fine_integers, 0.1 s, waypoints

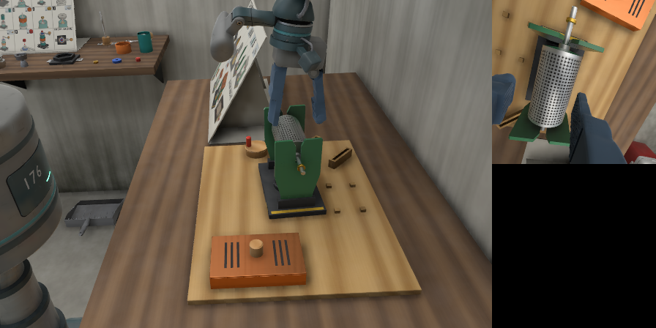R 636 24 1020, -15 -2 -99, -99 -6 15, 69. Base. Camera 569 -651 1362, 1 84 -55, 100 -3 -4
63613,2353,101957,22078,-20663,-1447,6886,0,0,0

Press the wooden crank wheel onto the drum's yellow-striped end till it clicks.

62198,4514,105769,21985,-21816,-35,6885,73,12,3
